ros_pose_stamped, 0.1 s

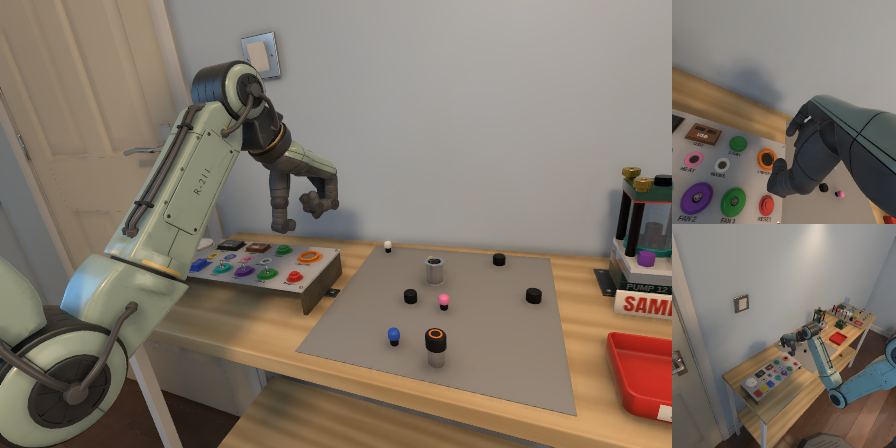R 568 163 114, -1 7 -100, 98 18 0, 28, tips 22 24 129, 22 89 131, 8 52 89, -13 49 79. Camera 244 -344 333, 57 74 -35, 76 -64 -12
pose: {position: {x: 0.5675, y: 0.1627, z: 0.1139}, orientation: {x: -0.642, y: -0.766, z: -0.024, w: 0.027}}
gripper: {position: 0.0278}
thumb: {thumb_x: 0.0219, thumb_y: 0.0237, thumb_z: 0.1292}
index: {index_x: 0.0220, index_y: 0.0890, index_z: 0.1313}
middle: {middle_x: 0.0082, middle_y: 0.0522, middle_z: 0.0891}
ring: {ring_x: -0.0133, ring_y: 0.0486, ring_z: 0.0792}

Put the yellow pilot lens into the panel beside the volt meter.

pose: {position: {x: 0.5676, y: 0.1627, z: 0.1138}, orientation: {x: -0.642, y: -0.766, z: -0.024, w: 0.027}}
gripper: {position: 0.0501}
thumb: {thumb_x: 0.0229, thumb_y: 0.0057, thumb_z: 0.1472}
index: {index_x: 0.0190, index_y: 0.1110, index_z: 0.1493}
middle: {middle_x: 0.0082, middle_y: 0.0523, middle_z: 0.0888}
ring: {ring_x: -0.0134, ring_y: 0.0488, ring_z: 0.0785}
